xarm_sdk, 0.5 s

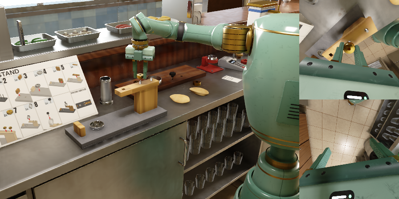R 335 -340 1183, 0 0 -100, 22 98 0, 110. L 19 609 1096, -1 1 -100, -2 -100 -1, 29. Base. Camera -1147 356 1557, 89 16 -43, 18 -98 1
right.set_servo_cartesian([335.1, -339.6, 1182.8, 180.0, -0.1, 167.6])
right.set_gripper_position(850)
left.set_servo_cartesian([18.7, 608.9, 1096.3, -179.6, 0.4, -1.2])
left.set_gripper_position(224)
base.move(0.0, 0.0, 0.0)

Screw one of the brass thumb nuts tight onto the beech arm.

right.set_servo_cartesian([335.3, -339.6, 1182.9, 180.0, 0.0, 167.6])
left.set_servo_cartesian([20.2, 608.2, 1085.4, -180.0, -0.1, -1.2])
left.set_gripper_position(122)
base.move(0.1, 0.0, 0.0)
